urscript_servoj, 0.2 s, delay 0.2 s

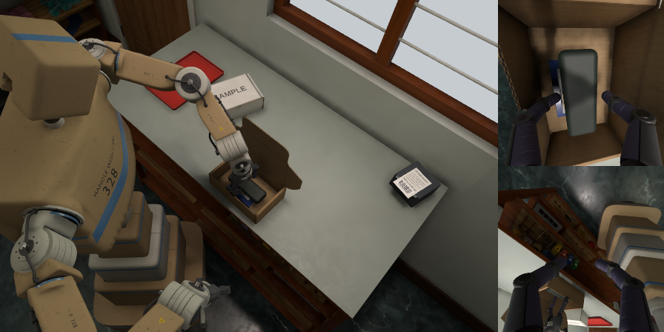R joints 106 63 -121 123 -53 0 -34, 343 -287 147, 14 31 -94, -99 0 -15, 45, tips 0 -31 146, 0 31 146. L joints 88 -10 -124 57 -64 6 25, 458 98 53, 13 13 -98, 71 68 18, 64, tips 0 41 146, 0 -40 147. Torso joints 575. Base. Camera 414 -541 1227, 4 52 -85, 100 -4 2
servoj([1.8571, 1.0932, -2.1047, 2.1496, -0.9167, -0.0001, -0.5884]) # right
rq_move(164) # right
set_thumb([0.000, -0.031, 0.146]) # right
set_index([0.000, 0.031, 0.146]) # right
servoj([1.5397, -0.1794, -2.1653, 0.9946, -1.1226, 0.1046, 0.4399]) # left
rq_move(125) # left
set_thumb([0.000, 0.041, 0.146]) # left
set_index([0.000, -0.040, 0.147]) # left
set_torso([0.575])
set_base([0.000, 0.000, 0.0000])

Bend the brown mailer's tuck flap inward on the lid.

servoj([1.6462, -0.1426, -2.0852, 1.1191, -1.2067, 0.1170, 0.4869]) # left
set_thumb([0.000, 0.040, 0.146]) # left
set_base([0.000, 0.000, -0.0003])
